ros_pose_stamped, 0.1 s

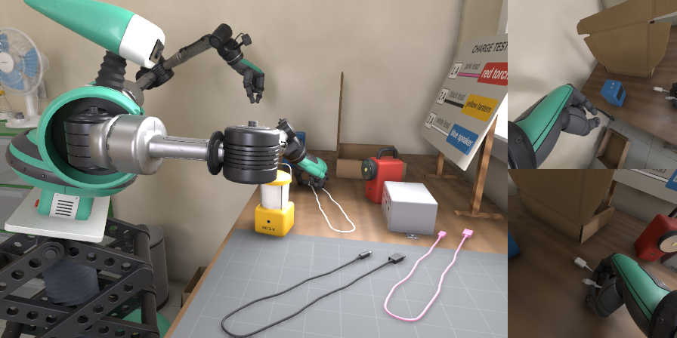R 653 -32 -4, 9 37 -93, 96 -29 -2, 1, tips 18 34 106, 19 58 108, 6 44 73, -10 40 64, -21 39 58. L 551 186 240, 3 -11 -99, -93 -36 1, 0, tips 15 -37 124, 16 -56 125, 6 -43 75, -10 -41 66, -22 -39 60. Base. Camera 183 -909 351, 30 91 -29, 95 -32 -1
right_pose: {position: {x: 0.6529, y: -0.0322, z: -0.0040}, orientation: {x: -0.789, y: -0.584, z: -0.149, w: 0.122}}
right_gripper: {position: 0.0012}
right_thumb: {thumb_x: 0.0178, thumb_y: 0.0345, thumb_z: 0.1060}
right_index: {index_x: 0.0186, index_y: 0.0578, index_z: 0.1076}
right_middle: {middle_x: 0.0063, middle_y: 0.0435, middle_z: 0.0725}
right_ring: {ring_x: -0.0097, ring_y: 0.0401, ring_z: 0.0643}
right_little: {little_x: -0.0209, little_y: 0.0390, little_z: 0.0580}
left_pose: {position: {x: 0.5514, y: 0.1857, z: 0.2405}, orientation: {x: 0.824, y: -0.564, z: 0.046, w: 0.037}}
left_gripper: {position: 0.0000}
left_thumb: {thumb_x: 0.0152, thumb_y: -0.0372, thumb_z: 0.1242}
left_index: {index_x: 0.0162, index_y: -0.0560, index_z: 0.1254}
left_middle: {middle_x: 0.0061, middle_y: -0.0435, middle_z: 0.0748}
left_ring: {ring_x: -0.0103, ring_y: -0.0406, ring_z: 0.0656}
left_little: {little_x: -0.0218, little_y: -0.0387, little_z: 0.0599}
base: {forward: 0.0000, left: 0.0000, turn_left: 0.000}

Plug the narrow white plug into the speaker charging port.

right_pose: {position: {x: 0.6521, y: -0.0325, z: -0.0075}, orientation: {x: -0.789, y: -0.584, z: -0.147, w: 0.124}}
right_gripper: {position: 0.0000}
right_thumb: {thumb_x: 0.0183, thumb_y: 0.0373, thumb_z: 0.1048}
right_index: {index_x: 0.0192, index_y: 0.0542, index_z: 0.1063}
right_middle: {middle_x: 0.0063, middle_y: 0.0435, middle_z: 0.0695}
right_ring: {ring_x: -0.0097, ring_y: 0.0401, ring_z: 0.0613}
right_little: {little_x: -0.0199, little_y: 0.0390, little_z: 0.0551}
left_pose: {position: {x: 0.5516, y: 0.1858, z: 0.2404}, orientation: {x: 0.824, y: -0.564, z: 0.046, w: 0.037}}
left_thumb: {thumb_x: 0.0151, thumb_y: -0.0371, thumb_z: 0.1236}
left_index: {index_x: 0.0158, index_y: -0.0562, index_z: 0.1256}
left_middle: {middle_x: 0.0053, middle_y: -0.0435, middle_z: 0.0742}
left_ring: {ring_x: -0.0103, ring_y: -0.0408, ring_z: 0.0655}
left_little: {little_x: -0.0215, little_y: -0.0387, little_z: 0.0601}
base: {forward: 0.0000, left: 0.0001, turn_left: 0.000}
